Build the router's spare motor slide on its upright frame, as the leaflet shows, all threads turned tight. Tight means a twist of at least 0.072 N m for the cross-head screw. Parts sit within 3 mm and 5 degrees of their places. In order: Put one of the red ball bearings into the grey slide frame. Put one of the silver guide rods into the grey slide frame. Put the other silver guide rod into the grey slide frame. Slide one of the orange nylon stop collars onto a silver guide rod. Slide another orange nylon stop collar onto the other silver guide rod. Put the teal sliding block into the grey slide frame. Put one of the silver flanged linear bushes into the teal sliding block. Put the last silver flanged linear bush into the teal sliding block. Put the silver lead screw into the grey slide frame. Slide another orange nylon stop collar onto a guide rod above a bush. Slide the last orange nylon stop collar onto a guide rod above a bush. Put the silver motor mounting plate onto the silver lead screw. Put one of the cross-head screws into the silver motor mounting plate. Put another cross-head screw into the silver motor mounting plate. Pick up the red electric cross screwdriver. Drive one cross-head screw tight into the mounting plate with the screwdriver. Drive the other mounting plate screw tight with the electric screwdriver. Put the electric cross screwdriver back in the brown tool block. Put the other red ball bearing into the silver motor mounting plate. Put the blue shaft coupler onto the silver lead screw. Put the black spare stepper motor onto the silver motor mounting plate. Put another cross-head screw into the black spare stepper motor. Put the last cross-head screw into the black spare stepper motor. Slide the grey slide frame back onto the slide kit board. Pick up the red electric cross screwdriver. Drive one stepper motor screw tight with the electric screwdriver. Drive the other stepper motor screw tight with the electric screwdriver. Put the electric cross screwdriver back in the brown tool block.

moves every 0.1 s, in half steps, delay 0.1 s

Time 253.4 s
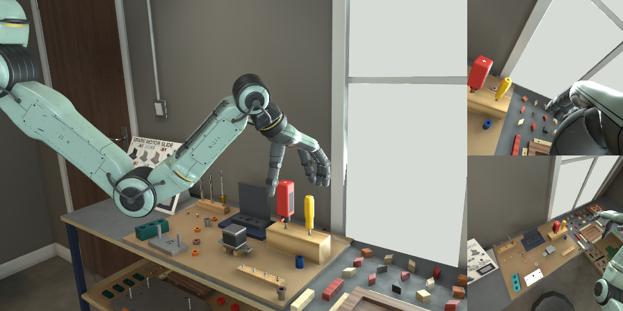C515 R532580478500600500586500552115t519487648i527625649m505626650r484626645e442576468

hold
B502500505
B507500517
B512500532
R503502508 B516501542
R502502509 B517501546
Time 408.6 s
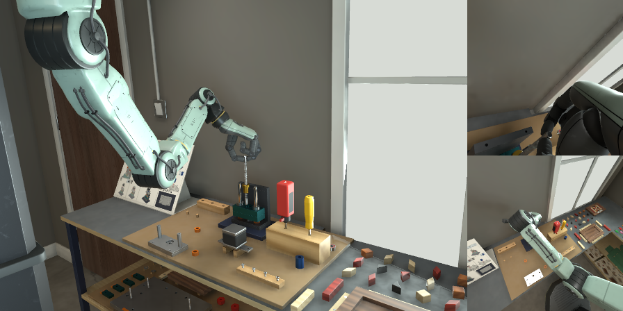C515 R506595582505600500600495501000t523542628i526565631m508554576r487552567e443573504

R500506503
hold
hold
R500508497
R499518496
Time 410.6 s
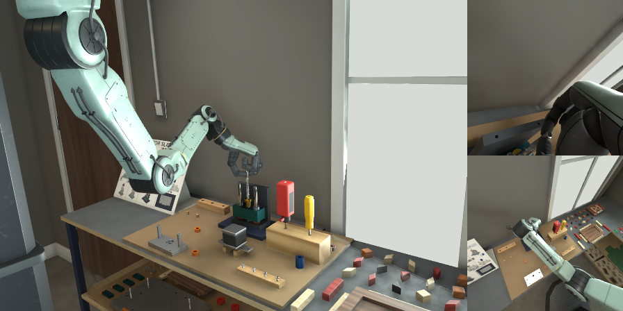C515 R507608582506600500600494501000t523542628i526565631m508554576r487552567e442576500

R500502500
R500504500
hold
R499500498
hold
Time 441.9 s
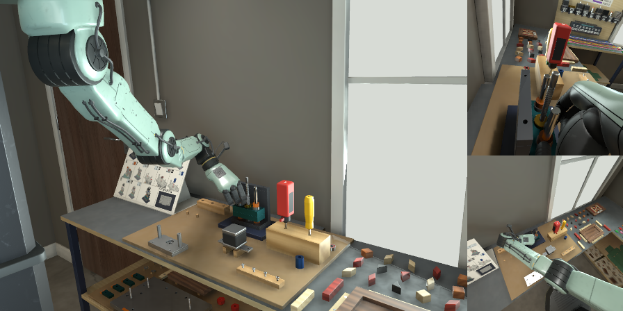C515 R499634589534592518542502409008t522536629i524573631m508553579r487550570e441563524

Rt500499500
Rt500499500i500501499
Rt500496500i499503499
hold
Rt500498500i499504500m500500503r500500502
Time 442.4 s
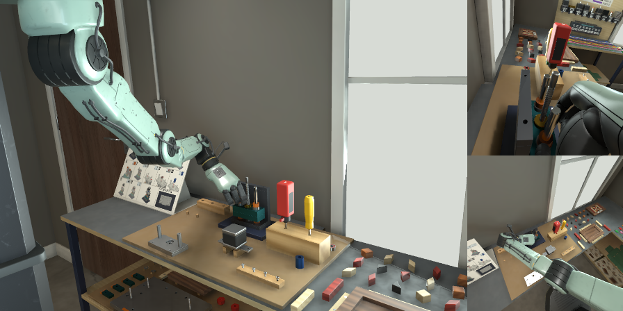C515 R499634589534592518542502409013t522532629i524576630m508553578r487550570e441563524

Rt500501500m500499507r500499506
Rt500502500m500500507r500499507
Rt500502500m500500506r500499506
Rm500500504r500499504
Rm500500503
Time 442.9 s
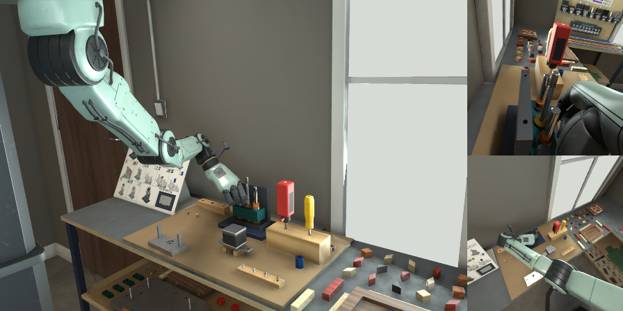C515 R499634589534592518542502409013t522534629i523579630m508552587r487549578e441563524

hold
Rr500500501
R500494500
R499488498500498500500
R490486493498490501500
R480486487500482503500
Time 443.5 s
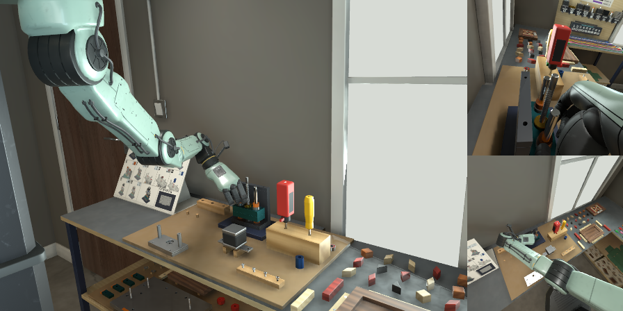C515 R499633589533592518543502410012t522534629i523579630m508552589r487548580e441564523

R471494482498474504500
R465504477495466504500
R463508475495464504500
R465508477495464504500
R476506485497478502500
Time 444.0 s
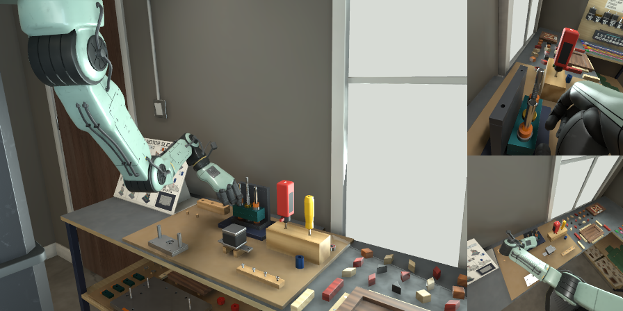C515 R489632583523594524568502426012t522534629i523579630m508552589r487548580e433582504

R492502496498492501500
hold
hold
R502500499
R500500497t500497504i500503505m499500504
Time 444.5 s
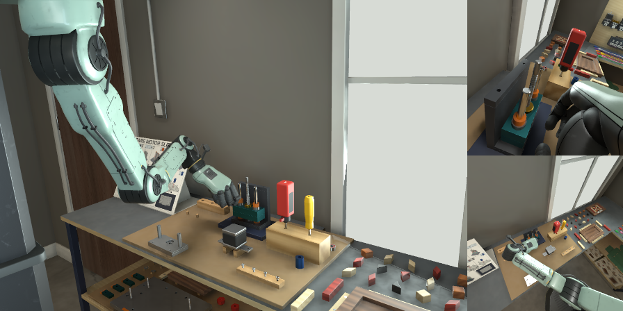C515 R487633583520595524573502431012t522534629i523579630m508552589r487548580e433583503

Rt500486514i500517516m498504523
Rt500470519i502532519m498529549
Rt501461513i504535511m500557552
Rt500472505i504525502m502565532
Rt497485500i506509500m502539509
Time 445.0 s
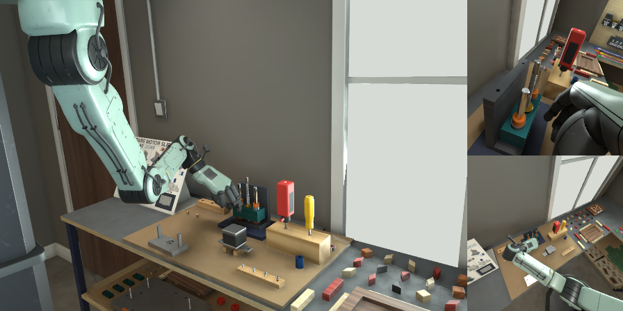C515 R487633582520595524573502431089t523497649i526617650m507595647r487548580e433583503

Rt497494499i504505499m501520500
Rt498497499
R497500500t499502500i501499500m500498500
R486504491498486501500t499506501i501495500m500491500
R471506482495470504500t500509501i500493500m500488500
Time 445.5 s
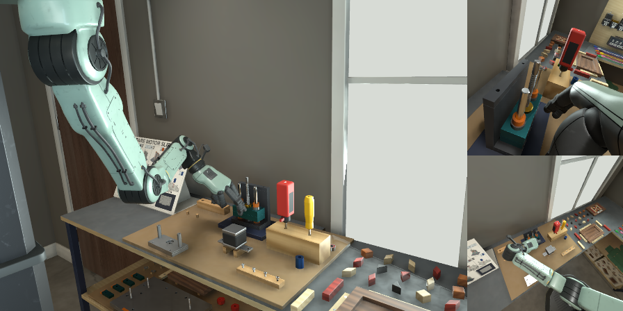C515 R487633582520595524573502431115t520488648i530623650m508624650r487548580e433583503

R462508476494464505500t500509500i500494498m500489500
R460508477495464504500t500510500i500495498m500489500
R460510477494464502500t500510500i500495499m500495500
R463510478492464503500t500505500i500495500m500496500
R461510479492464503500t500504500i500495500
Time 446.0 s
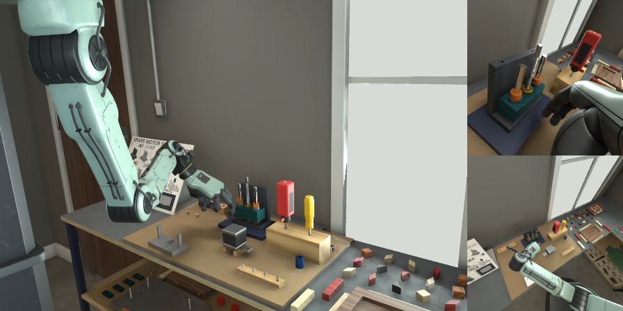C515 R476635576509597523592501461084t520505649i530610650m508607650r487548580e427593485

R460508477494464502500i500499500
R460508477494464502500t500506500i500497500m500496500r500500497
R461508479493464500500t499500500i500499500m500499500r499500500
R461508479493464500500t500499500i500498500m500501500r500500501
R461510479493464500500
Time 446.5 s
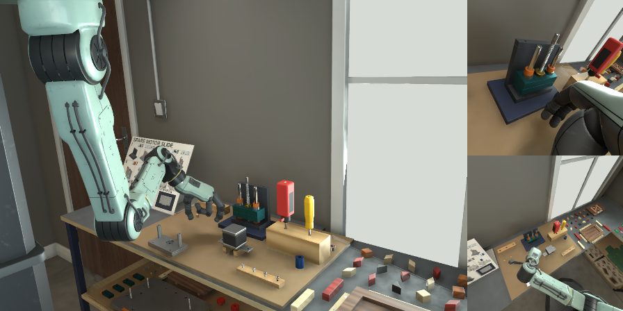C515 R465637570501598518600501492075t519510649i530605650m508603650r486548578e424597474

R461510479493464500500
R461508479494464499500
R459508479493464498500
R460510477493464498500
R460510480494462499500
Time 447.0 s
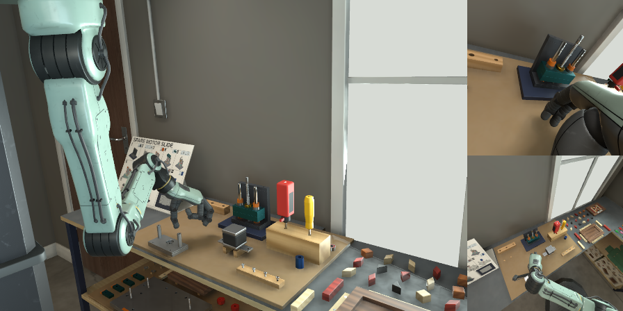C515 R453640563497599510595500530078t519508649i530605650m508605650r487548580e422599459

R459510479493464498500
R460508477493464498500
R459508479495464496500
R460508480495466496500
R464508479495468496500
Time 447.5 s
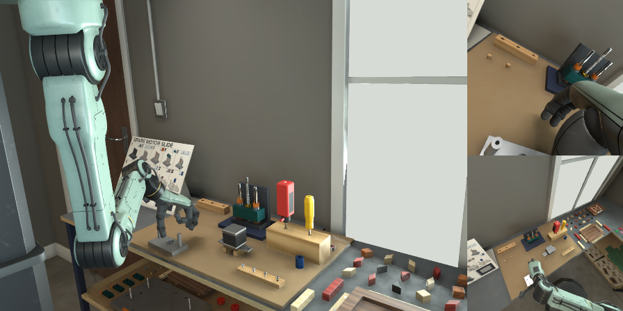C515 R442643557499600503579500561078t519508649i530605650m508605650r487548580e421600448

R474506485498474497500
R483504491499484498500
R491504494498494501500
hold
hold
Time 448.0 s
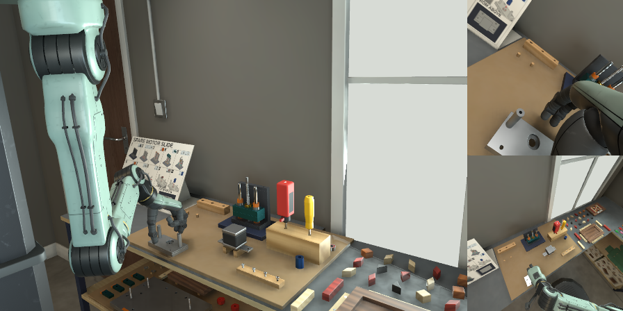C515 R436644554500600500568500574078t519508649i530605650m508605650r487548580e422600443

hold
R501514502
R500528503
R498530501
R500524500
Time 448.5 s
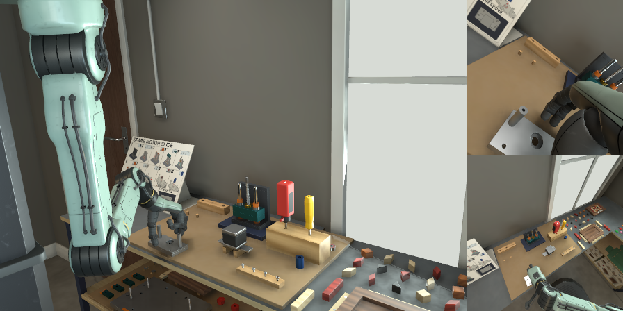C515 R436647554500600500568500574078t519508649i530605650m508605650r487548580e422600443

R500520500
R500518500
R500512500
hold
hold
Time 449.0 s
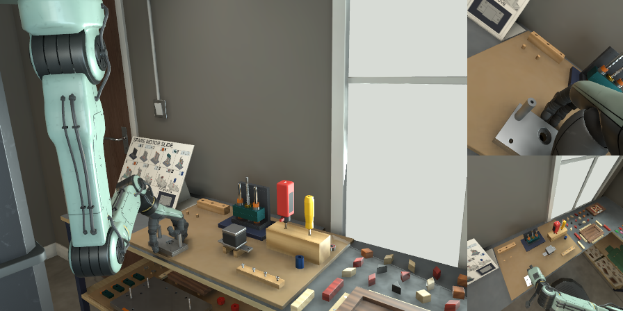C515 R436652554500600500568500574078t519508649i530605650m508605650r487548580e422600443

Rt500501500i500498500m500498500
Rt500505500i500495500m500495500
Ri500495500
Rt500504500i500495500m500495500
Rt500504500i500495500m500495500
Rt500504500i500495500m500495500
